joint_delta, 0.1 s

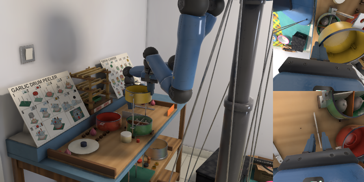R joints 0 23 58 8 -91 -3, 518 -182 872, -19 15 -97, -2 99 15, 24. L joints -41 0 118 8 -110 -45, 338 -49 1036, 2 -19 -98, 100 1 2, 4. Torso joints 831. Base. Camera -168 1253 1480, 40 -87 -30, -91 -42 3

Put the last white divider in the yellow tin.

L490497499500494510496 B500500500
